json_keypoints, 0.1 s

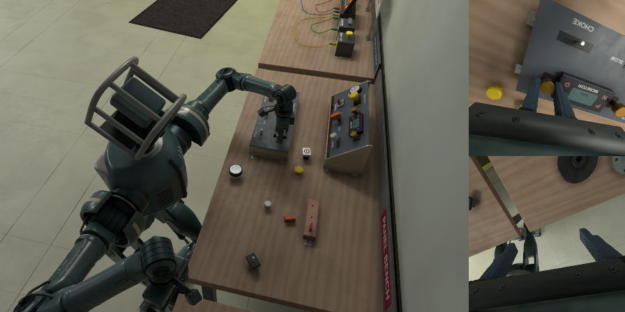R 328 -348 244, 1 0 -100, 0 -100 0, 110. L 346 443 86, 0 0 -100, -30 95 1, 23. Base. Camera 595 -599 1107, -27 62 -73, 92 40 0
{"right": {"points": [326.9, -347.6, 363.9, 327.8, -283.0, 243.7, 327.8, -413.0, 244.1]}, "left": {"points": [346.5, 442.7, 206.1, 339.7, 463.9, 86.2, 352.8, 422.6, 86.0]}, "base": [0.0, 0.0, 0.000]}

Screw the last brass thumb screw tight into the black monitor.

{"right": {"points": [326.8, -347.5, 363.8, 327.6, -282.9, 243.6, 327.6, -412.9, 244.0]}, "left": {"points": [346.5, 442.6, 206.1, 338.0, 469.7, 86.3, 354.3, 416.9, 86.0]}}
